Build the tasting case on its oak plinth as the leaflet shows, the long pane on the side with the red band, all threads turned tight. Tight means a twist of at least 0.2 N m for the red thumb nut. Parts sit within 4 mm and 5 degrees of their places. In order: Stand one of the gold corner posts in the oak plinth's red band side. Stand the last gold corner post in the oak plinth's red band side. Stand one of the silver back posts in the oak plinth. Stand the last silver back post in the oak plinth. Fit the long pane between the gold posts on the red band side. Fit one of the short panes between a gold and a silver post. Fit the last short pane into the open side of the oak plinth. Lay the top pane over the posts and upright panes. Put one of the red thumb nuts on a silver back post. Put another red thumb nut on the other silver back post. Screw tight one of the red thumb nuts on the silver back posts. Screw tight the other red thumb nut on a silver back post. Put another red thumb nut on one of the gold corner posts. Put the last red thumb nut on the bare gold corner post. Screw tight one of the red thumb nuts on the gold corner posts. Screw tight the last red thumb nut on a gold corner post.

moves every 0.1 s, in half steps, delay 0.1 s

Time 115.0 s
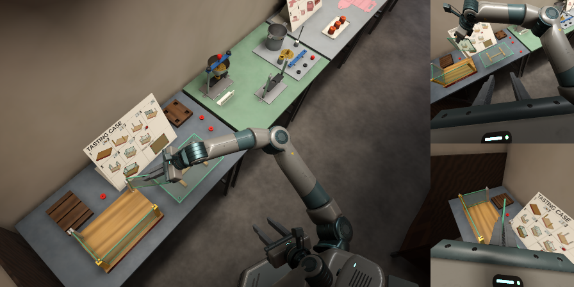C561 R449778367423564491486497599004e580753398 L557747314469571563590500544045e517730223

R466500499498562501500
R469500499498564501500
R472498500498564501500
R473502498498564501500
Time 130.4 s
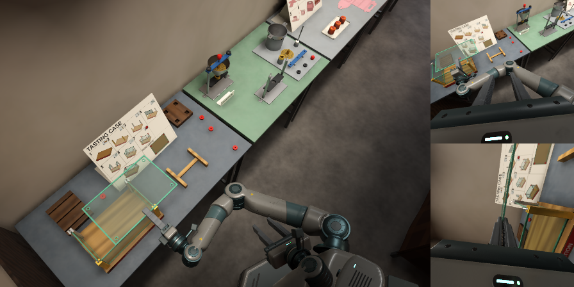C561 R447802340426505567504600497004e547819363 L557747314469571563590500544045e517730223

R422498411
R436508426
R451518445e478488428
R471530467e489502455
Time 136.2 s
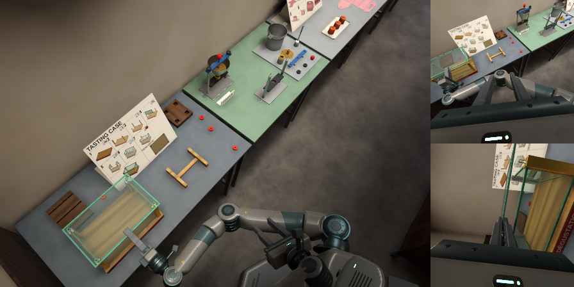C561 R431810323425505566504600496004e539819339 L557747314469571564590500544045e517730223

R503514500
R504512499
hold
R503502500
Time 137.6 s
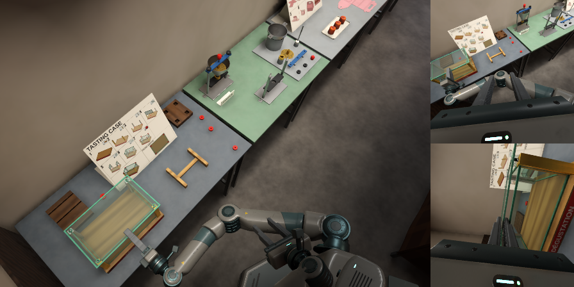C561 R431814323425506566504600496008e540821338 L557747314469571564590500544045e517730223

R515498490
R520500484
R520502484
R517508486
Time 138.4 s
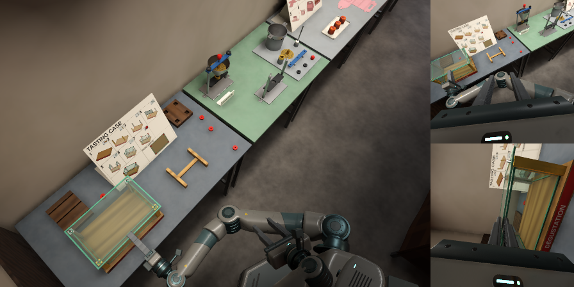C561 R434817320425505566504600497008e541824338 L557747314469571564590500544045e517730223

hold
hold
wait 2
R501500502
hold
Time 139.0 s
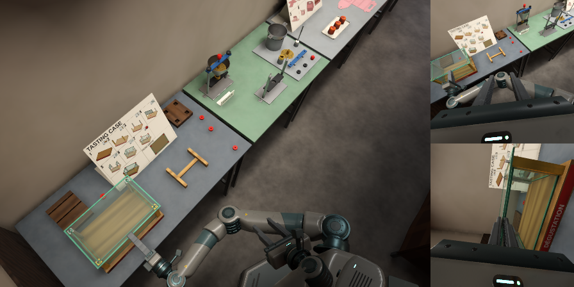C561 R434817320425505566503600497008e541824338 L557747314469571564590500544045e517730223

hold
hold
R503498500500500500511
hold
hold
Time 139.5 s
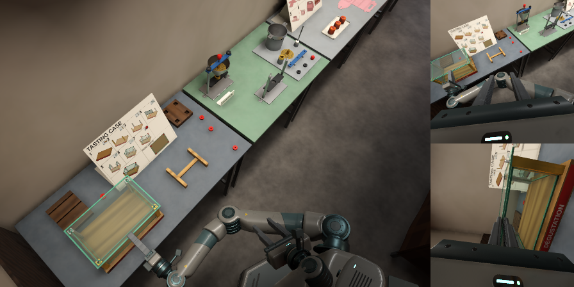C561 R434818320425505566503600497018e541824338 L557747314469571564590500544045e517730223

hold
R506496498
R523496481e499498498
R543488464
R550462457
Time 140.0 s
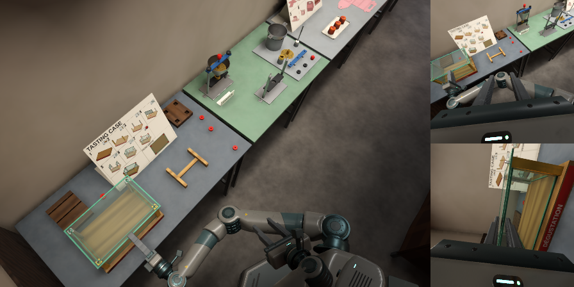C561 R435817318425505566504600497019e541824338 L557747314469571564590500544045e517730223

R544428462
R528396478
R514378489
R506372498
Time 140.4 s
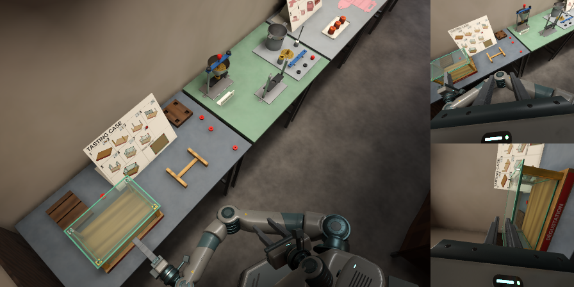C561 R442806313425505566504600497019e539821337 L557747314469571564590500544045e517730223

R503376500e483424495
R503394500
R503418500
R503452500
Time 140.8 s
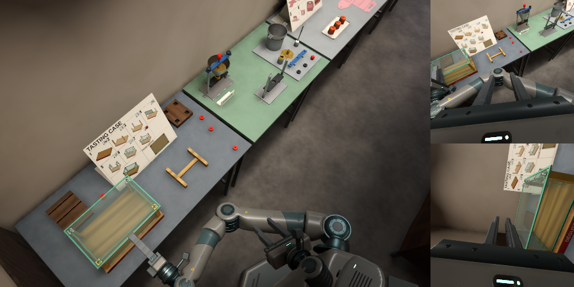C561 R442786312425505566504600496019e536808336 L557747314469571564590500544045e517730223

R503476500
hold
hold
hold
B502499500
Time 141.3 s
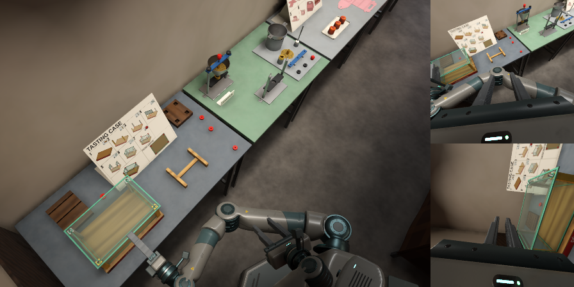C561 R442782312425505566504600496019e536805335 L557747314469571564590500544045e517730223

B507496500
B515491500
B523485499
B530480499
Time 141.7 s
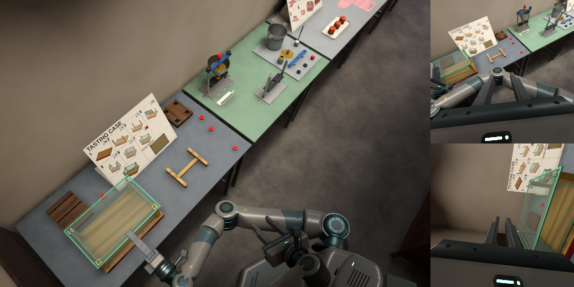C561 R439781315425505566503600497019e534805338 L555747316468570564590500544045e515730226

B537476499
B543473499
B548470498
B551468498
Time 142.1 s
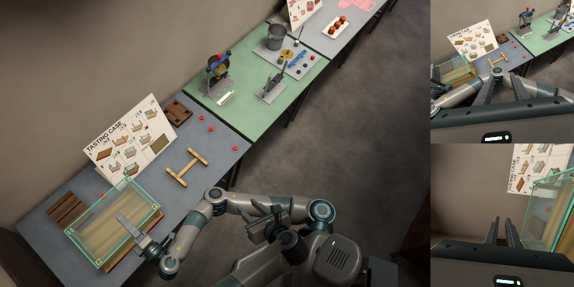C561 R427782332426505567504600496019e523805352 L543747333469570564590500544045e504730240

B554466499
B556465499
B557464498
B556464498
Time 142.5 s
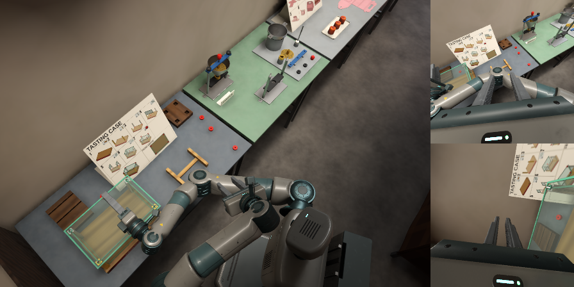C561 R410782353426505567504600497019e507805373 L526747354469570564590500544045e487730261

B555465498
B552467499
B548470499
B543473499
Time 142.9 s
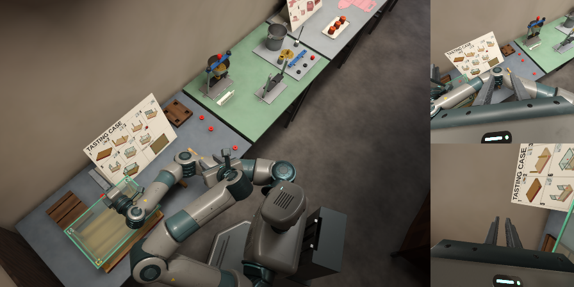C561 R394782375426505567504600496019e490805395 L509747376469571564590500543045e470730283

B537477498
B530481499
B523485499
B516490500
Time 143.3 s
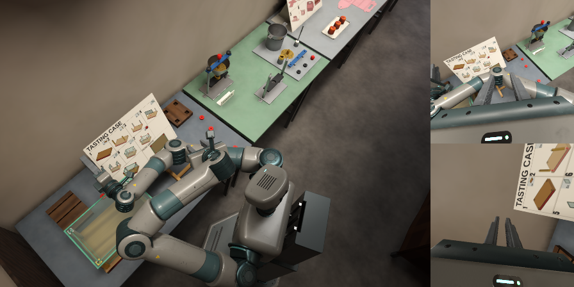C561 R383782390426505568504600496019e479805410 L499747390470571564590500543045e458729298

B508495500
hold
hold
hold
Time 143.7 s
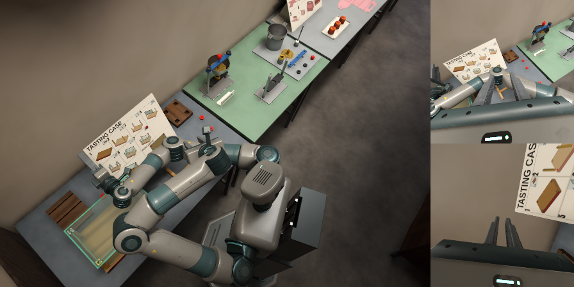C561 R382782392426505568503600496019e476805414 L497747392470571564590500543045e455729302

hold
hold
hold
hold
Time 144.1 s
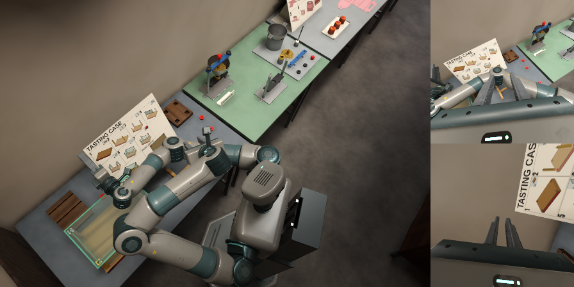C561 R381782392426505568504600496019e476805414 L497747392470571564590500543045e455730302

hold
R520498525502500493524
R537502555504498483500
R556504586505498475500
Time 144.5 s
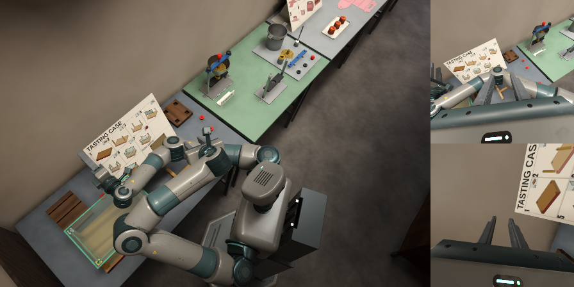C561 R383782394426506568505600497043e476805414 L497747392470570564590500543045e455730302

R568504605506496469500
R576502611506496466500
R577502613508496465500e543488615
R577504613508498465500
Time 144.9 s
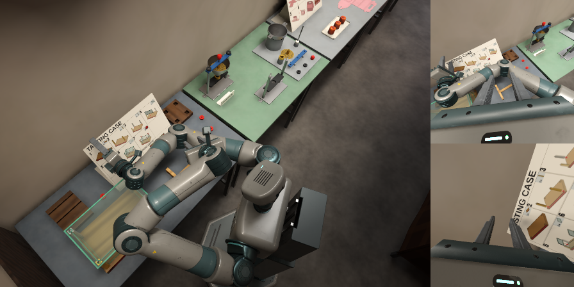C561 R394783411427517566523597501043e480805431 L497747392470571564590500543045e455730302

R576504611509498467500e552470610
R572504604509498467500e559438612
R570504598507498468500e566420612 Le496502498
R573508592506498469500e572418606 Le497502497
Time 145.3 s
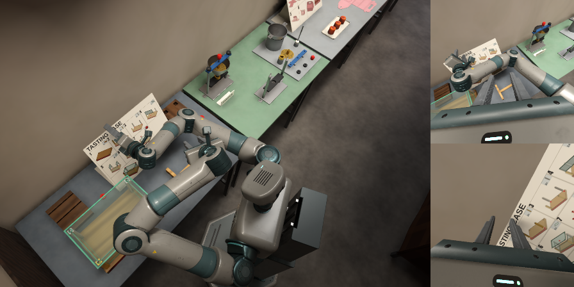C561 R406784429430527566541591507043e489801451 L497747392470571564590500543045e455730302

R581518592503498466500e580424600
R589528590504496463500e590422597 L485500494499498498497
R598536588502496462500e600420594 L457500492495496497500
R603546578501496463500e605424587 L420502485491492495500
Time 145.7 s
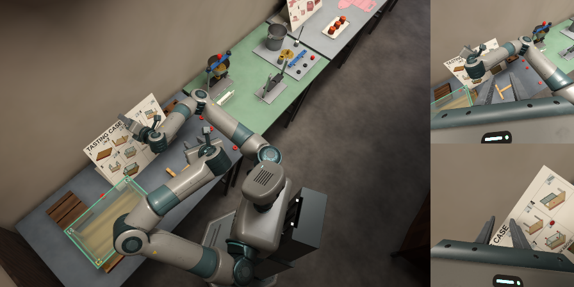C561 R419788445435538565558581511043e503786469 L496747392470571564590500543042e455730301

R607554570498496463500e606426576 L394502481486490493500e477522447
R609560560496496464500e606428563 L376502478485488491500e479520443
R611566553495496463500e606432553 L370502475484488490500e479522450
R613566549496496464500e604436544 L369502473484488490500e481524464
